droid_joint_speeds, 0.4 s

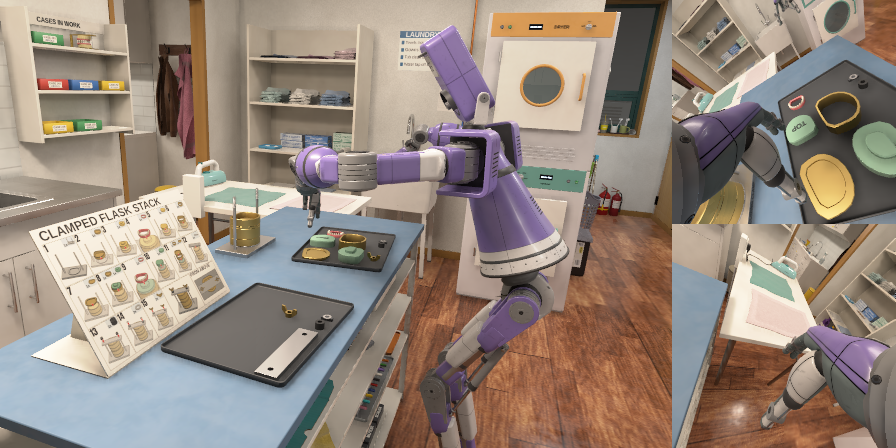R joints 100 85 -74 98 70 -60 35, 507 -482 168, 1 2 -100, 95 -30 1, 96, tips 15 -9 124, 24 103 125, 6 103 125, -10 40 66. L joints 111 61 -93 97 111 -54 -39, 510 204 122, 0 0 -100, -39 92 0, 95, tips 15 8 124, 24 -102 125, 7 -102 125, -10 -40 66. Torso joints 450. Base. Camera -267 1465 536, 46 -84 -28, -87 -49 4

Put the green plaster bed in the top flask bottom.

[0.01, 0.00, 0.01, 0.01, 0.00, -0.01, 0.00, 0.00, 0.000, 0.000, 0.000, 0.000, 0.000, 0.000, 0.000, 0.000, 0.000, 0.000, 0.000, 0.000, -0.08, -0.14, 0.07, -0.15, 0.42, -0.61, -1.21, 0.00, 0.000, 0.000, 0.000, 0.000, 0.000, 0.000, 0.000, 0.000, 0.000, 0.000, 0.000, 0.000, -0.004, 0.000, 0.000, 0.000]
